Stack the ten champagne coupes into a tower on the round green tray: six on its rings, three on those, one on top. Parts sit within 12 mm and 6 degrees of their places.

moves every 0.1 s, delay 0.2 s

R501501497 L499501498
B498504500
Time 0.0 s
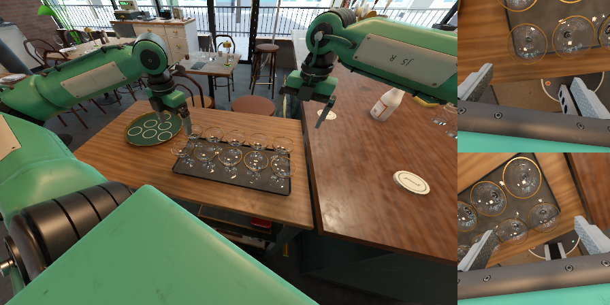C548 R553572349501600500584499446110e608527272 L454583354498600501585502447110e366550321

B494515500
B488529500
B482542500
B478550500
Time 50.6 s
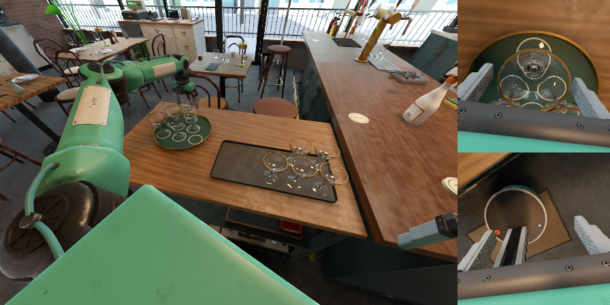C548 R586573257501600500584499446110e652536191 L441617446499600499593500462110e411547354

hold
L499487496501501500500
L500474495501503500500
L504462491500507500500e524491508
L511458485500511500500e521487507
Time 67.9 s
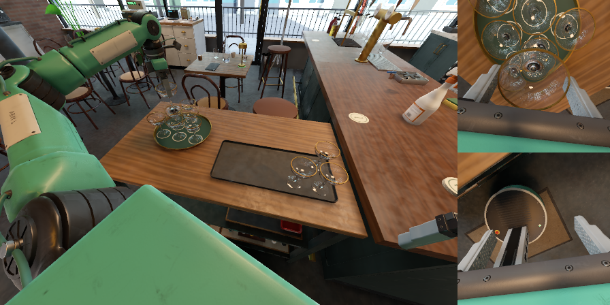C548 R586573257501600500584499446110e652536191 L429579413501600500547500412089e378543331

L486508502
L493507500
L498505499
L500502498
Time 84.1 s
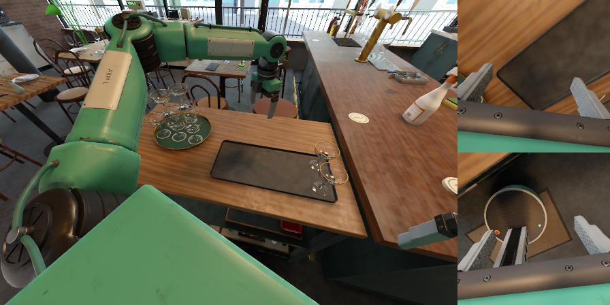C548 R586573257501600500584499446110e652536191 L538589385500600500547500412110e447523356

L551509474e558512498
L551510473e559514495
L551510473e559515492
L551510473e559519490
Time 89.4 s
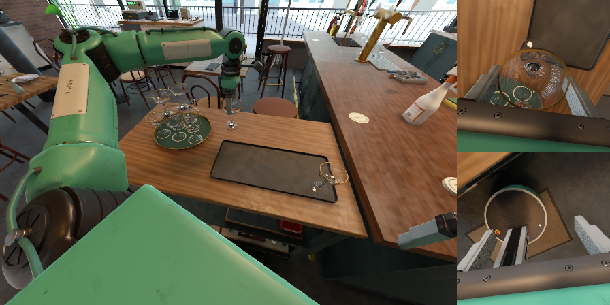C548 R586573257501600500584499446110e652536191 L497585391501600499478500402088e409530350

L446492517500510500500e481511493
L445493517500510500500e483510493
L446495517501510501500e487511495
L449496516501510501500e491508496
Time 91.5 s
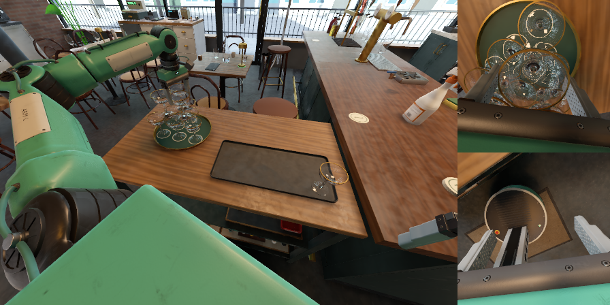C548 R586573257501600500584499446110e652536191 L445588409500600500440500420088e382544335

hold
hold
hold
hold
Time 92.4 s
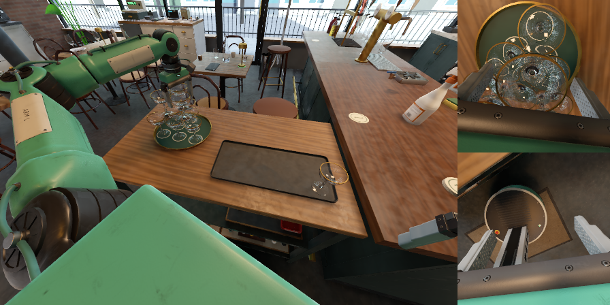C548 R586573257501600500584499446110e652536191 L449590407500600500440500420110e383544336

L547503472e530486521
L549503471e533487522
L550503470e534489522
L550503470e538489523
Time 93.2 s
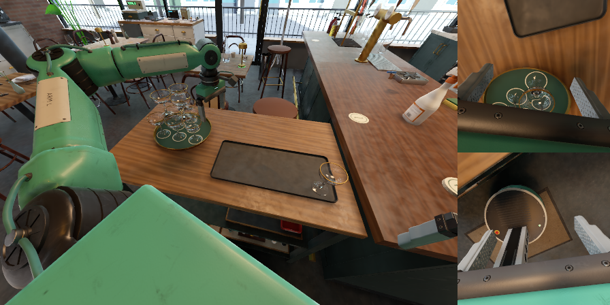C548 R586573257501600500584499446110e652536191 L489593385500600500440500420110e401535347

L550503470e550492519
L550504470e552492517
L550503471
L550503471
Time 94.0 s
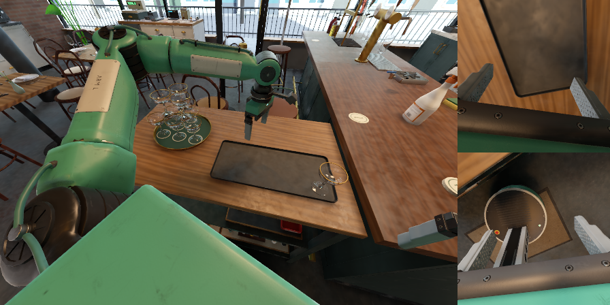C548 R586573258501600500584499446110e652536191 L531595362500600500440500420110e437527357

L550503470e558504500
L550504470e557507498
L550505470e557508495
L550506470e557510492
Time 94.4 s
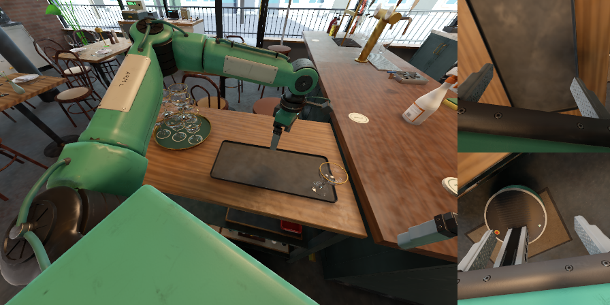C548 R586573258501600500584499446110e651536192 L552597350500600500440499420110e460525356

L550506471e556511489
L549507471e554514487
L546509472e551517486
L542511475e546520486
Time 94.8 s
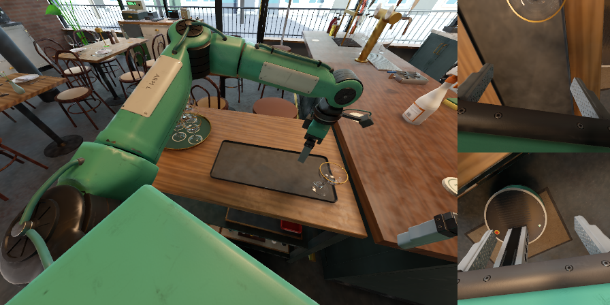C548 R586573258501600500584499446110e651536192 L575600337499600500440499420110e482526351

L535512479e539520487
L528513483e531520489
L519513488e523518492
L511512492
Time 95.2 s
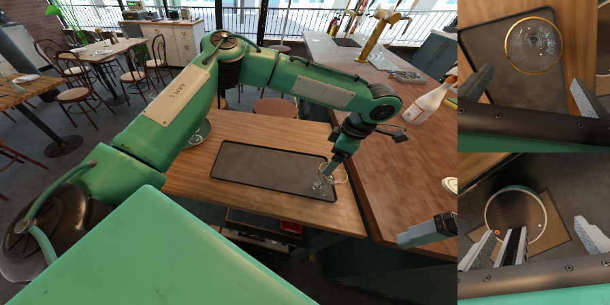C548 R586573258501600500584499446110e651536192 L588604330500600500440500420110e497530345

L505510495
L502506497
L501503498
hold
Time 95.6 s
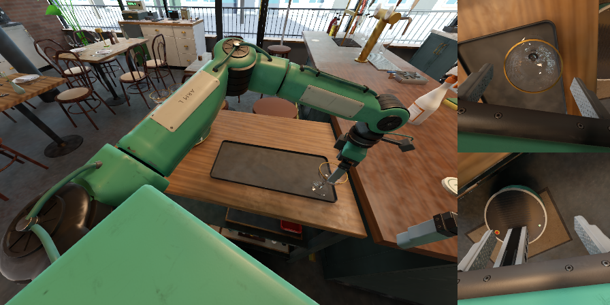C548 R586573258501600500584499446110e651536192 L591608329500600500440500420110e501532343

hold
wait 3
L499501498
hold
hold
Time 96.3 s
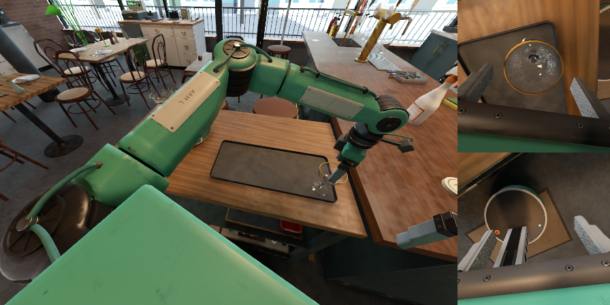C548 R586573258501600500584499446110e651536192 L591608329500600500440500420110e501533343

hold
L502511498
L502520498
L502523498
L501517498
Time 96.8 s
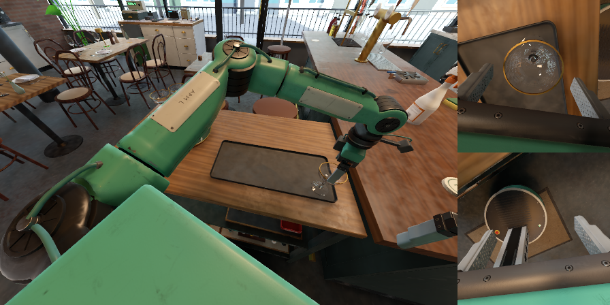C548 R586573258501600500584499446110e651536192 L592611329500600500440500420110e502535344

L500510498
L500505498
hold
hold
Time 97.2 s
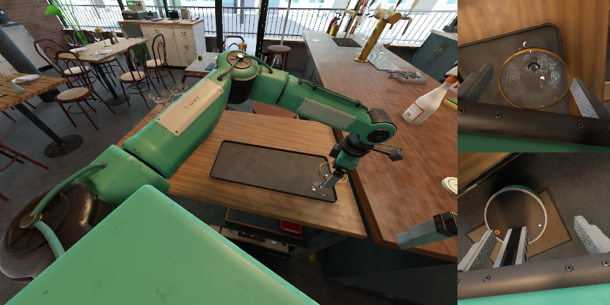C548 R586573258501600500584499446110e651536192 L592617328500600500440500420110e502538344

L500500498500500500474
hold
hold
hold
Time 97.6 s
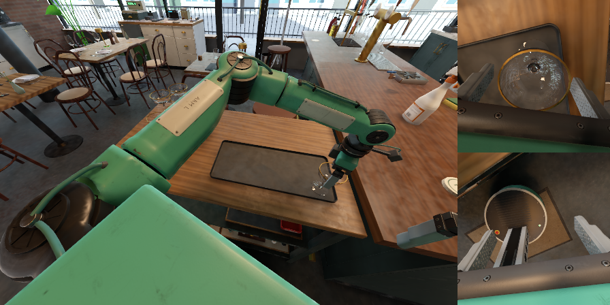C548 R586573258501600500584499446110e651536192 L592618328500600500440500420089e502538344

L499498499
L497489500e500500500
L493478502
L483469508
L473466514
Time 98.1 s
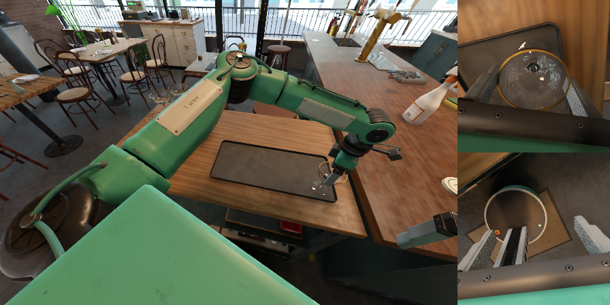C548 R586573258501600500584499446110e651536192 L591615329500600500440500420089e500535344

L463467519e465488515
L458470522e460489515
L455473524e457493515
L454476525e457497514
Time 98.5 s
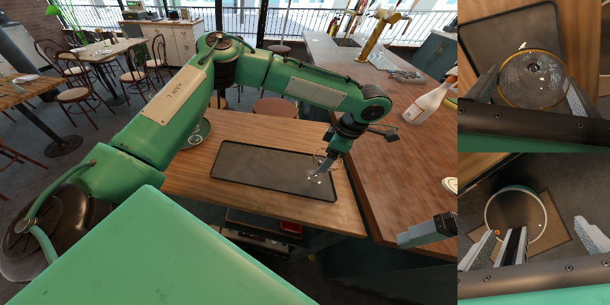C548 R586573258501600500584499446110e651536192 L578601336500600500440500420089e484526350

L453479526e456500513
L453480526e456503511
L453482526e457504508
L452482526e457505506
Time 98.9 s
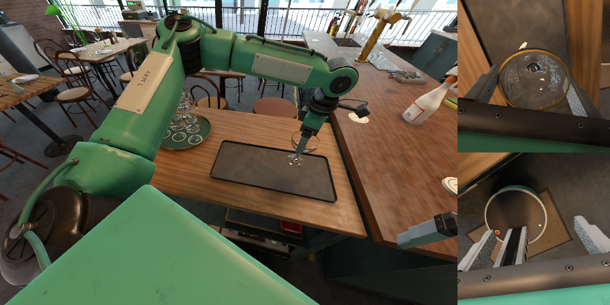C548 R586574258501600500584499446110e651536192 L559592347500600500440500420089e463523354

L452482526e458505504
L452482526e460506502
L452483525e462507500
L452483526e464507498
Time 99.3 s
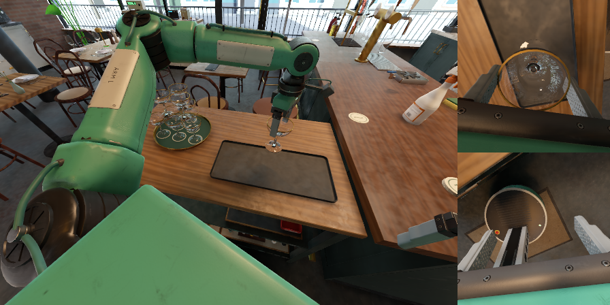C548 R586573257501600500584499446110e651536192 L539584359500600499440500420089e442522355

L453483526e467508497
L453482526501500500500e469508496
L452482526e472509496
L452482526e475508495
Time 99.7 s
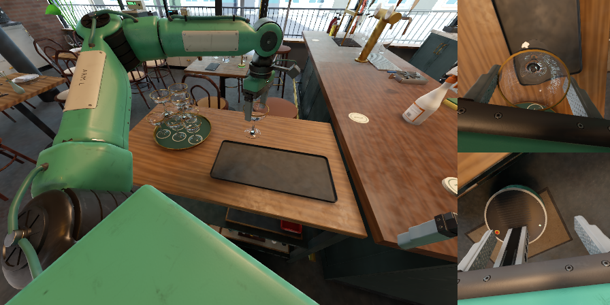C548 R586573257501600500584499446110e652536191 L518577371500600499440500420089e422523352

L452483526
L453483526
L453482526
L452482526e488505496
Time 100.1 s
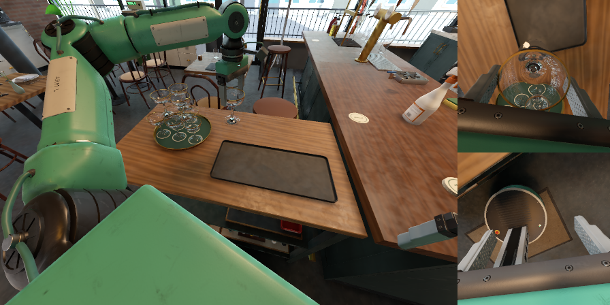C548 R586573257501600500584499446110e652536191 L498569383501600500440500420089e407526347

L452482525e491502496
L453482525e495502498
L453483526e498503500
L452483526e501501501
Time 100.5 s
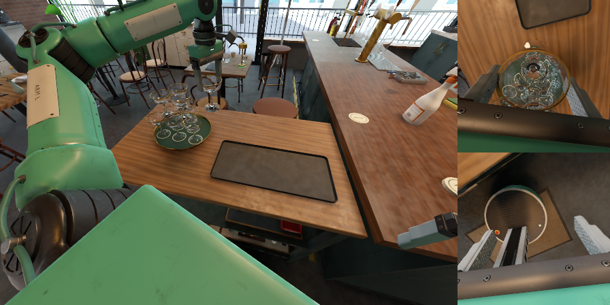C548 R586573257501600500584499446110e652536191 L478562394501600499440500420089e397529343

L452484526e504500502
L452485526e507499504
L455488525e510497506
L458491523e512496507
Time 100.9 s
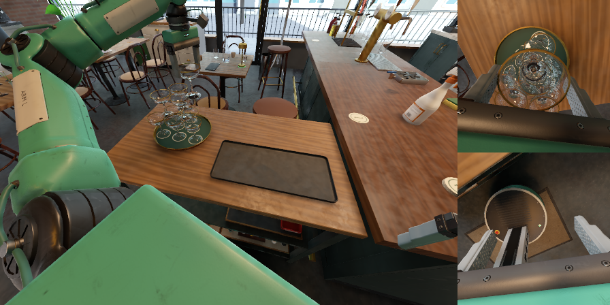C548 R586573257501600500584499446110e652536191 L457555406501600499440500420089e392530340

L464495519
L471499515
L481504510
L488507506
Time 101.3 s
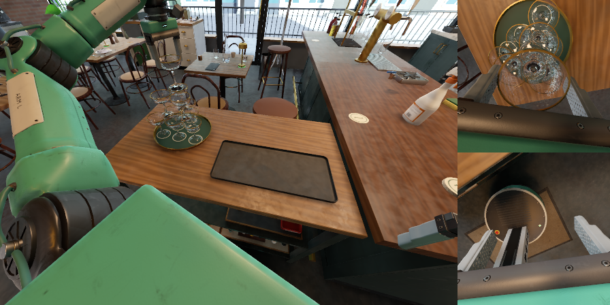C548 R586573257501600500584499446110e652536191 L440553416501600499440500420089e391531339

L494507502
L498505499
L500502497
hold
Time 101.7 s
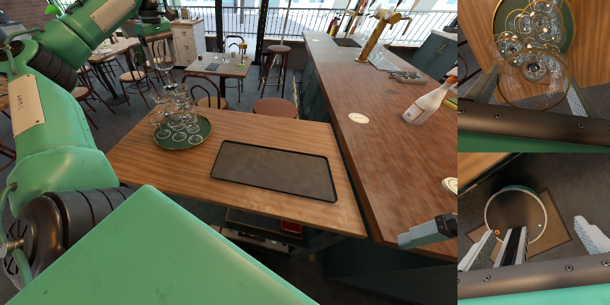C548 R586573257501600500584499446110e652536191 L435556419500600500440500420089e390533339

hold
L501505497
L501511498
L500513498
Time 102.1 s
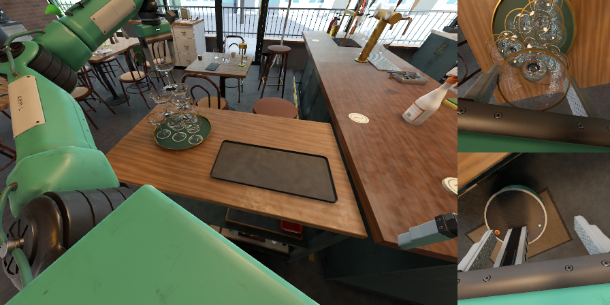C548 R586573257501600500584499446110e652536191 L435557419500600500440500420089e389533339

L500510498
L500505497
L500502497500500500521
L500502497
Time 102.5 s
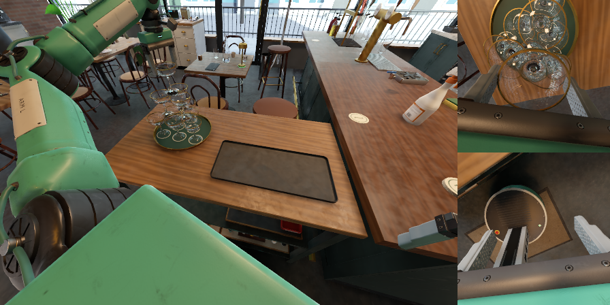C548 R586573257501600500584499446110e652536191 L435561419500600500440500420089e388535338

hold
hold
hold
hold
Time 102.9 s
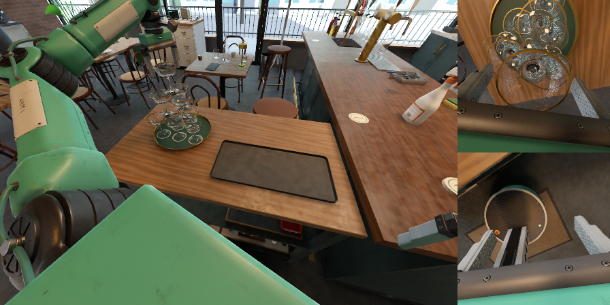C548 R586573257501600500584499446110e652536191 L435562419500600500440500420110e388535338

hold
hold
L501499497
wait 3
L500488497
L499476497e523483511
L494465498
L486462499
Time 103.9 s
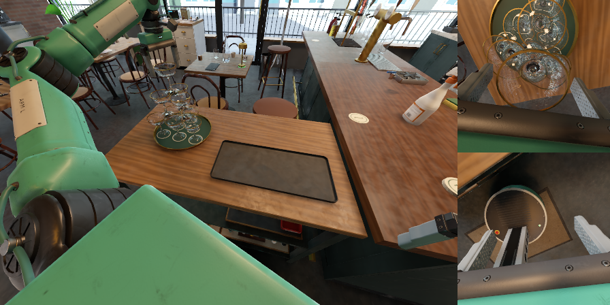C548 R586573257501600500584499446110e652536191 L435559419500600500440500420110e390533339

L469471501
L454485503
L445496504
L444500505e511495506
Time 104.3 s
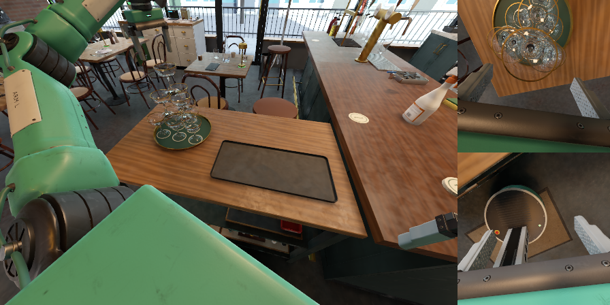C548 R586573257501600500584499446110e652536191 L426545421500600500440500420110e390529338

L448502504e513493507
L452502502e516493509
L460503500
L467503500
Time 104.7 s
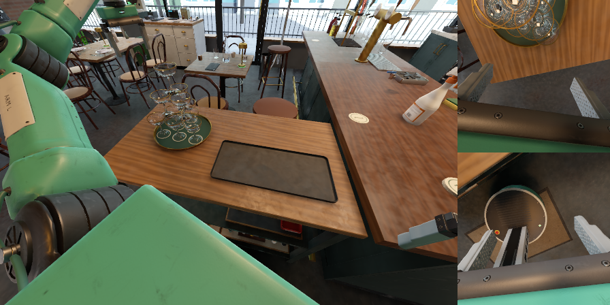C548 R586573257501600500584499446110e652536191 L403546424501600499440500420110e387530336

L476502500
L483501499
L490500497
L495500496
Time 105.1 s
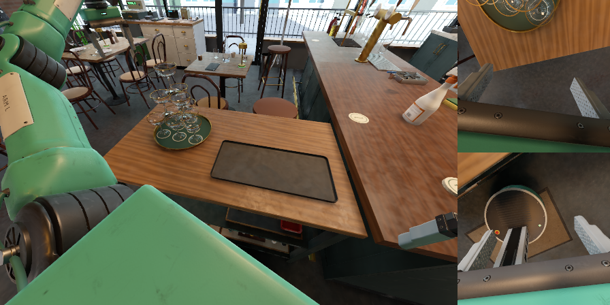C548 R586573257501600500584499446110e652536191 L390546425500600499440500420110e388529336

L498500495
hold
hold
hold
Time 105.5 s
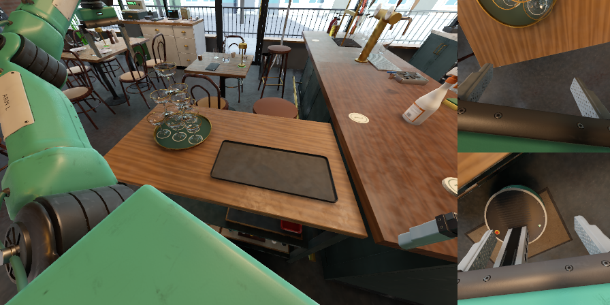C548 R586573257501600500584499446110e652536191 L387546426500600500440500420110e388529336

hold
hold
L502500496
hold
L501500496
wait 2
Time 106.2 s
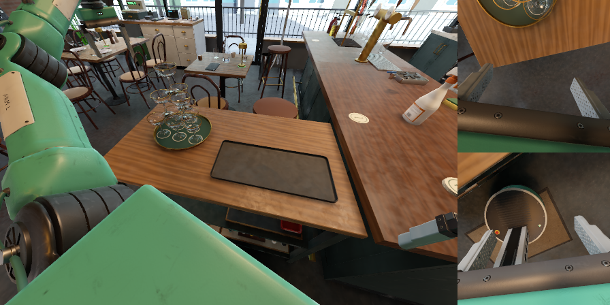C548 R586573257501600500584499446110e652536191 L388546426500600500440500420110e388529336

hold
hold
hold
hold
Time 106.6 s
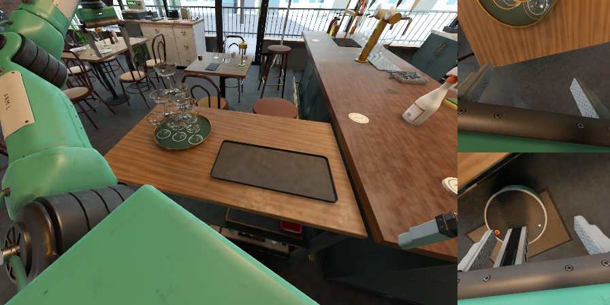C548 R586573257501600500584499446110e652536191 L388546426500600500440500420110e388529336

hold
hold
hold
hold
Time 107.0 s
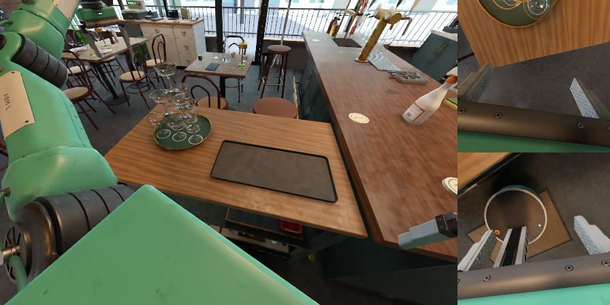C548 R586573257501600500584499446110e652536191 L388546426500600500440500420110e388529336

done
